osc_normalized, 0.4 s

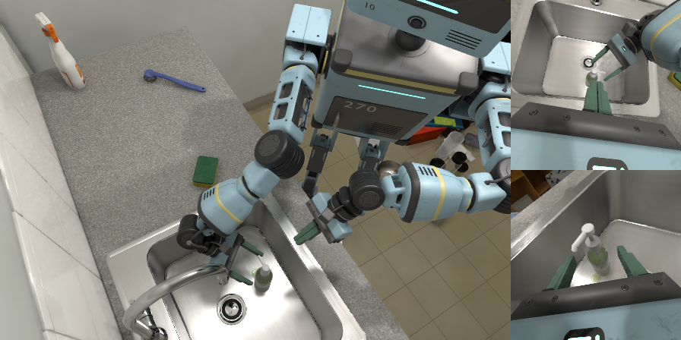R 577 -255 886, 11 85 -52, 99 -13 0, 75. L 530 -153 1054, 40 -52 -75, -79 -61 0, 0. Camera 870 -225 1898, -51 -8 -85, -22 97 4

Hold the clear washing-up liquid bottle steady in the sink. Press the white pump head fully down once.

[-0.001, -0.008, 0.396, 0.000, 0.000, 0.000, -0.37, 0.000, -0.001, 0.000, 0.000, 0.000, 0.000, 0.91]
